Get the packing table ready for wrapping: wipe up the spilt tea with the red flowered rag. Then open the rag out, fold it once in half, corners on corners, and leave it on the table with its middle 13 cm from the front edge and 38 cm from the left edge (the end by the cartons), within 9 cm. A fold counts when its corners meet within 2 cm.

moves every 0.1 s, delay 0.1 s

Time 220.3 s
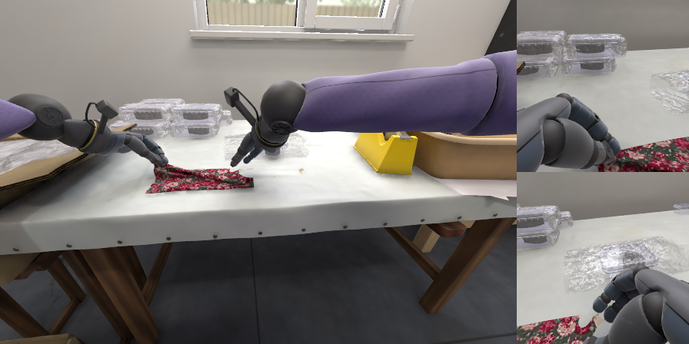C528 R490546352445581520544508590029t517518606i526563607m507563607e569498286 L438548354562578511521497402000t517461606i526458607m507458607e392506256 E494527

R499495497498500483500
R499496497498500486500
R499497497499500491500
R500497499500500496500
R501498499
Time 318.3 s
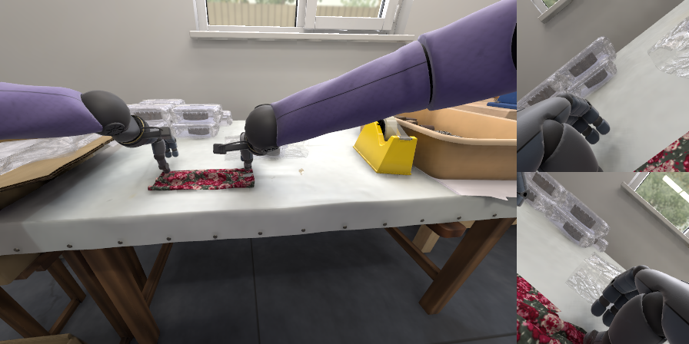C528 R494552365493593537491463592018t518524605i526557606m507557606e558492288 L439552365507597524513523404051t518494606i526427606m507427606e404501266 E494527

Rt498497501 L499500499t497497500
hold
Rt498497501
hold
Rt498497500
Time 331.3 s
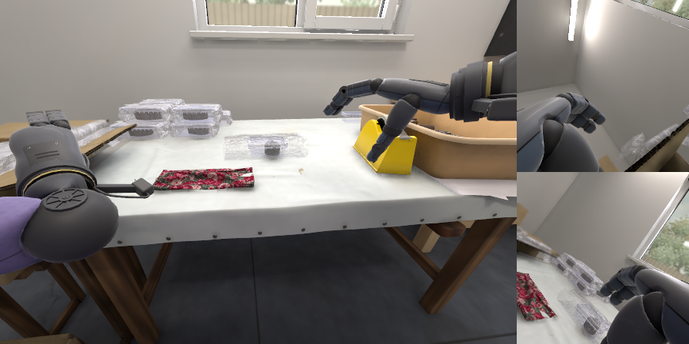C528 R540522328456581538452443567082t517489604i526592607m507592607e629483254 L416530323432541561530591472083t516511604i526408607m507408607e392519246 E494527

L485501509e499507492
L485500510e500506494
L486499510
L486498511
L487498511
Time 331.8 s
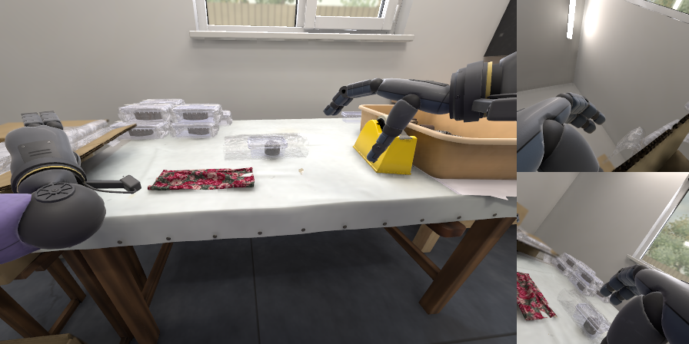C528 R540522328456581538452443567082t517489604i526592607m507592607e629483254 L408531329432541561530591473083t516511604i526408607m507408607e391520244 E494527

L488498509
L489496507
L491493504
L494491501t500499500
L497490500
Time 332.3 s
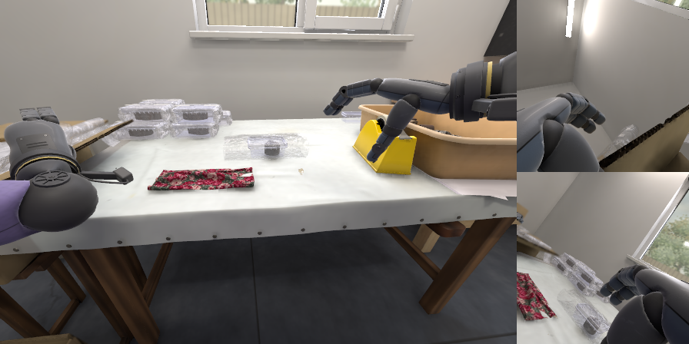C528 R540522328456581538452443567082t517489604i526592607m507592607e629484254 L403530333432541561530591473083t517512604i526408607m507408607e390519244 E494527

L498490499
L498490499
L497490499
L498489499t499499500
L498490498t500498500
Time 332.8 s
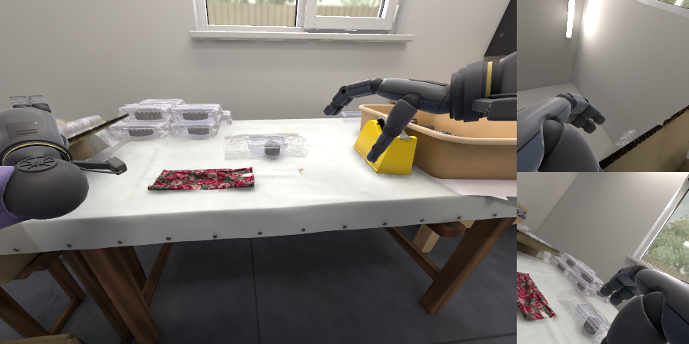C528 R540522328456581538452443567082t517489604i526592607m507592607e629483254 L402525333432540562530591473083t517511604i526408607m507408607e388517244 E494527

L498492498
L499494499t500498500
Lt499498501
Lt499498501
Lt500497501
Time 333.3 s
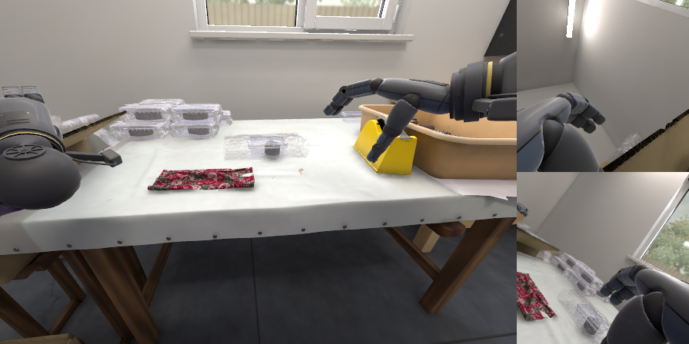C528 R540522328456581538452443567082t517489604i526592607m507592607e629483254 L402522333432541562530591473083t517508604i526408607m507408607e387516244 E494527

hold
Lt500498500
Lt500500499
hold
hold
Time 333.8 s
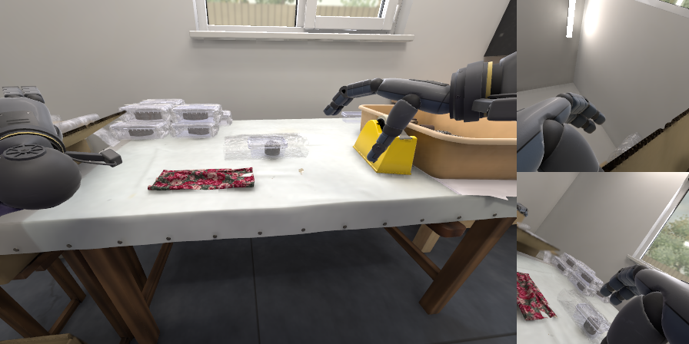C528 R540522328456581538452443567082t517489604i526592607m507592607e629483254 L402522333432540562530591473082t517506604i526408607m507408607e387516244 E494527

Lt500504501
Lt500505500
hold
Lt500502500
hold
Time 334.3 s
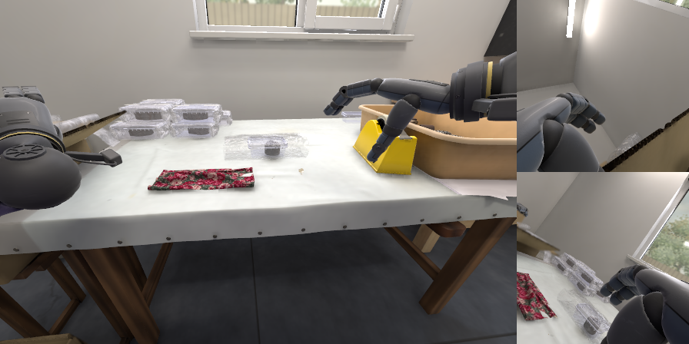C528 R540522328456581538452443567082t517489604i526592607m507592607e629483254 L402522333432541562530591473083t517511604i526408607m507408607e387516244 E494527

hold
hold
L500500498
L501501497
L503503496t499499500
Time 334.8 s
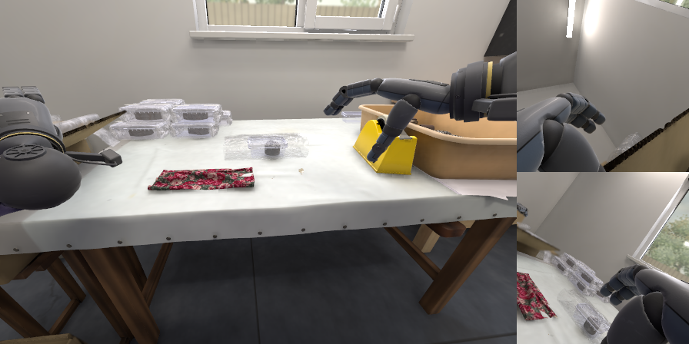C528 R540522328456581538452443567082t517489604i526592607m507592607e629483254 L402523333432540562530591473083t517512604i526408607m507408607e387516243 E494527

L505505494
L509505491
L513504488
L517502484e504504501
L520501481e506508498
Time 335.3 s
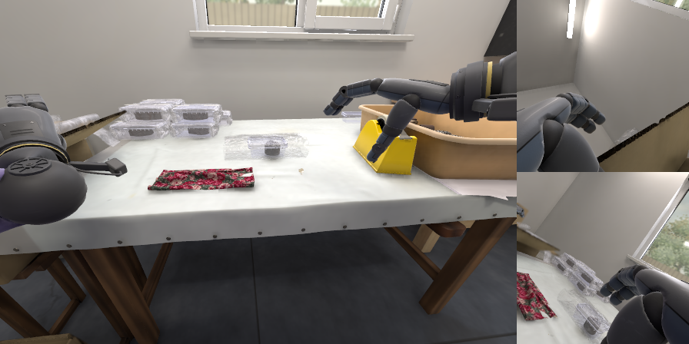C528 R540522328456581538452443567082t517489604i526592607m507592607e630484254 L407525329432541562530591473083t516511604i526408607m507408607e389519243 E494527

L522500479e510517492
L522499478499501499500e512522487
L522497479497504497500e510521484
L522495479496507496500e507518482
L522493478494510495500e503514482
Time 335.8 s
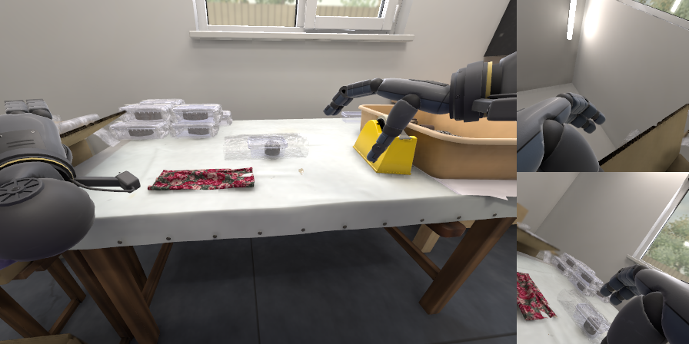C528 R540522328456581538452443567082t517489604i526592607m507592607e629483254 L419525318436545563531590468083t516511604i526408607m507408607e393529235 E494527

L521491478492512494500
L520491479492512494500
L519491481493511494500
L515493485495509495500
L509495490497506497500
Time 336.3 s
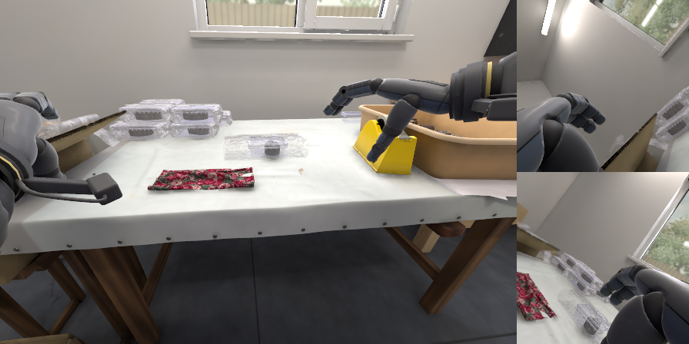C528 R540522328456581538452443567082t517489604i526592607m507592607e629484254 L431522307456559568532581450083t516511604i526408607m507408607e391530230 E494527

L504498495498503498500
hold
L500499499
hold
hold
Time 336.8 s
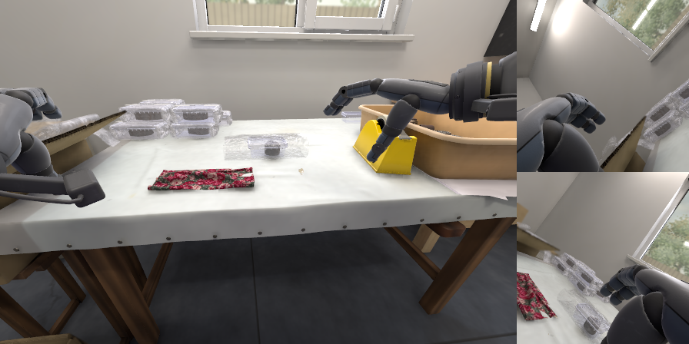C528 R540522328456581538452443567082t517489604i526592607m507592607e629484254 L432521306460562568532579447083t516511604i526408607m507408607e391530230 E494527

hold
hold
hold
hold
hold
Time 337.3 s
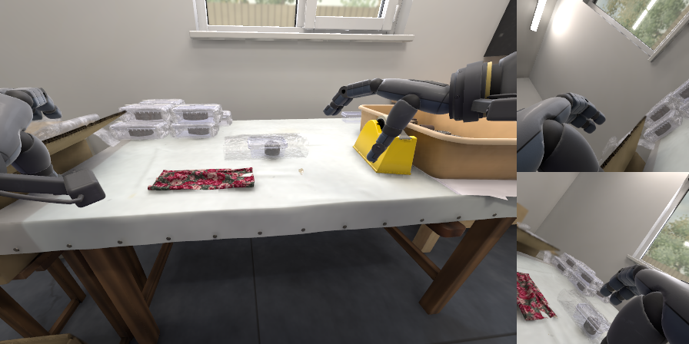C528 R540522328456581538452443567082t517489604i526592607m507592607e629484254 L432521306460562568532579447083t516511604i526408607m507408607e391530230 E494527

hold
hold
hold
hold
hold
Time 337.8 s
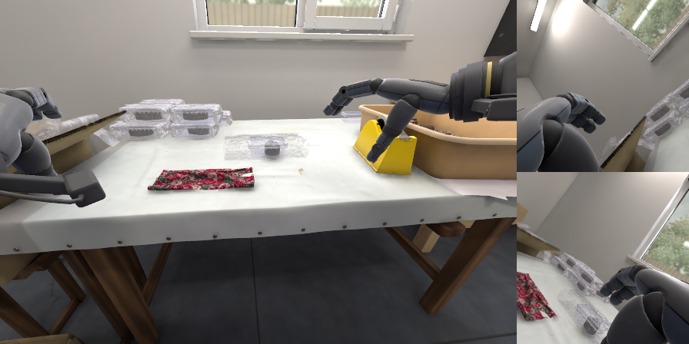C528 R540522328456581538452443567082t517489604i526592607m507592607e629484254 L432521306460562568532579447083t516511604i526408607m507408607e391530230 E494527

hold
hold
hold
hold
hold
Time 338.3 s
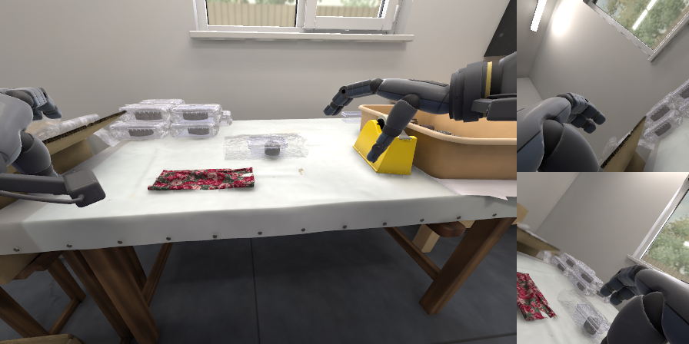C528 R540522328456581538452443567082t517489604i526592607m507592607e629484254 L432521306460562568532579447083t516511604i526408607m507408607e391530230 E494527

hold
hold
hold
hold
hold
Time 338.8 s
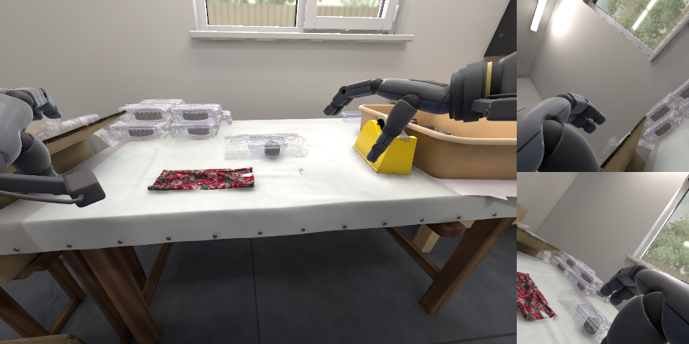C528 R540522328456581538452443567082t517489604i526592607m507592607e629484254 L432521306460562568532579447083t516511604i526408607m507408607e391530230 E494527

hold
hold
hold
hold
hold
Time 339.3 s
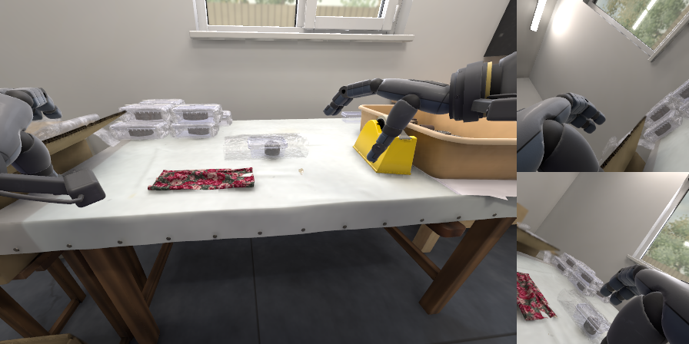C528 R540522328456581538452443567082t517489604i526592607m507592607e629484254 L432521306460562568532579447083t516511604i526408607m507408607e391530230 E494527

hold
hold
hold
hold
hold
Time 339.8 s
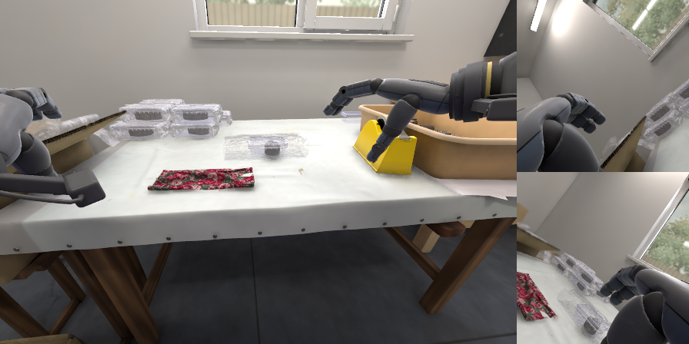C528 R540522328456581538452443567082t517489604i526592607m507592607e629484254 L432521306460562568532579447083t516511604i526408607m507408607e391530230 E494527

hold
hold
hold
hold
hold
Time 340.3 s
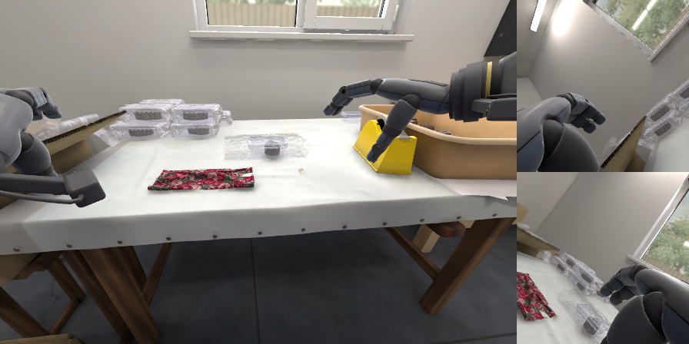C528 R540522328456581538452443567082t517489604i526592607m507592607e629484254 L432521306460562568532579447083t516511604i526408607m507408607e391530230 E494527

hold
hold
hold
hold
hold
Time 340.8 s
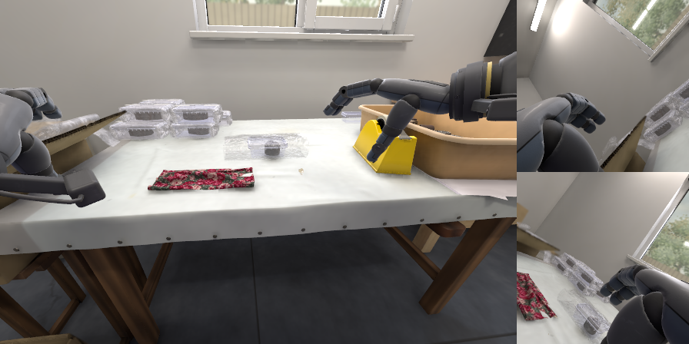C528 R540522328456581538452443567082t517489604i526592607m507592607e629484254 L432521306460562568532579447083t516511604i526408607m507408607e391530230 E494527

hold
hold
hold
hold
hold
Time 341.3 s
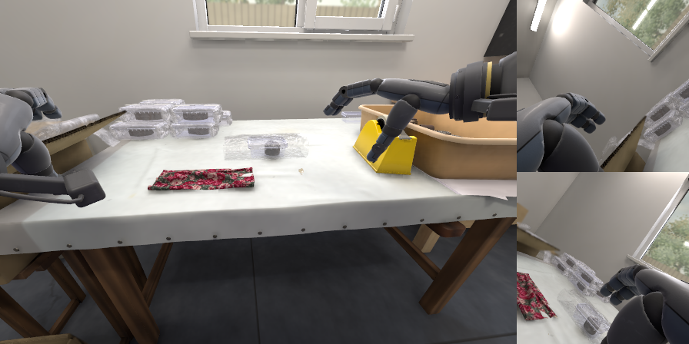C528 R540522328456581538452443567082t517489604i526592607m507592607e629484254 L432521306460562568532579447083t516511604i526408607m507408607e391530230 E494527

hold
hold
hold
hold
hold
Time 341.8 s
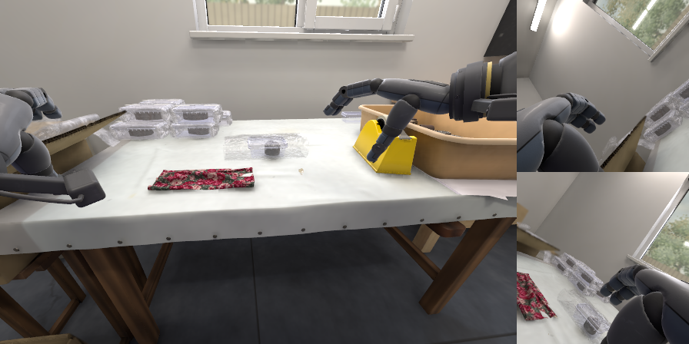C528 R540522328456581538452443567082t517489604i526592607m507592607e629484254 L432521306460562568532579447083t516511604i526408607m507408607e391530230 E494527

hold
hold
hold
hold
hold
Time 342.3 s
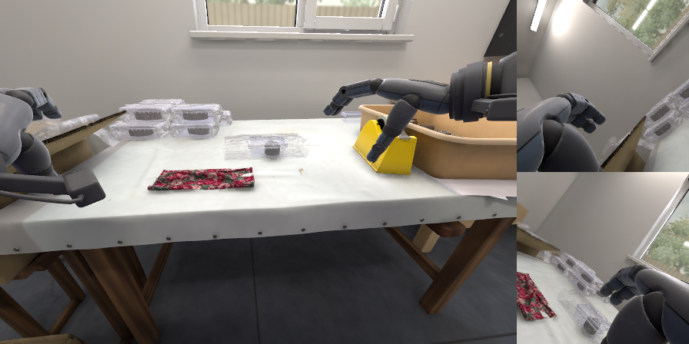C528 R540522328456581538452443567082t517489604i526592607m507592607e629484254 L432521306460562568532579447083t516511604i526408607m507408607e391530230 E494527

hold
hold
hold
hold
hold
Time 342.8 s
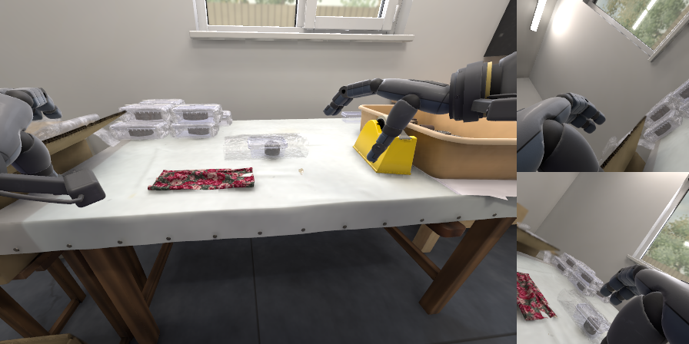C528 R540522328456581538452443567082t517489604i526592607m507592607e629484254 L432521306460562568532579447083t516511604i526408607m507408607e391530230 E494527

hold
hold
hold
hold
hold
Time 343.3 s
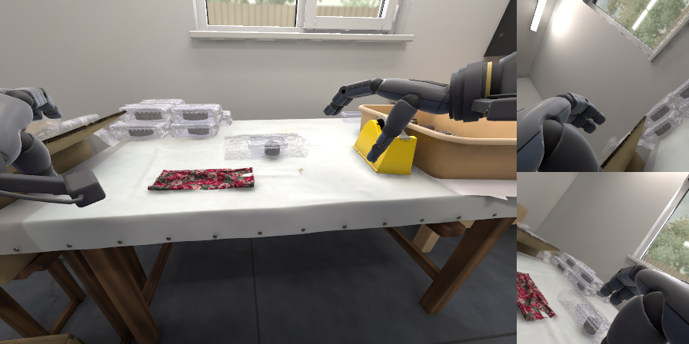C528 R540522328456581538452443567082t517489604i526592607m507592607e629484254 L432521306460562568532579447083t516511604i526408607m507408607e391530230 E494527

hold
hold
hold
hold
hold
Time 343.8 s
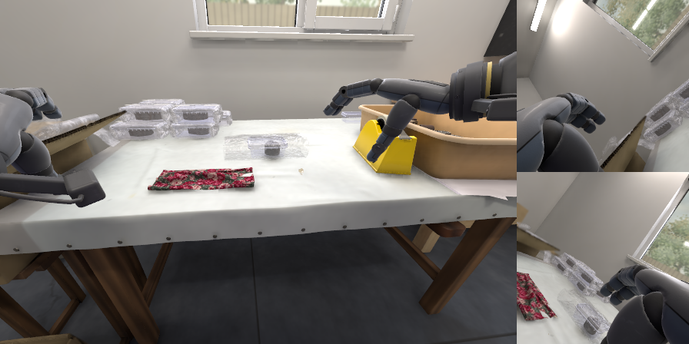C528 R540522328456581538452443567082t517489604i526592607m507592607e629484254 L432521306460562568532579447083t516511604i526408607m507408607e391530230 E494527

hold
hold
hold
hold
hold
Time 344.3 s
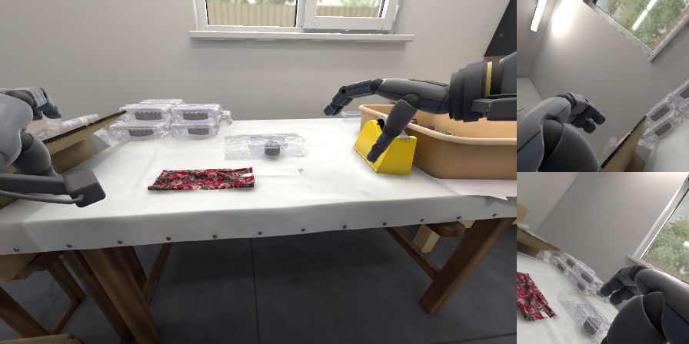C528 R540522328456581538452443567082t517489604i526592607m507592607e629484254 L432521306460562568532579447083t516511604i526408607m507408607e391530230 E494527

done
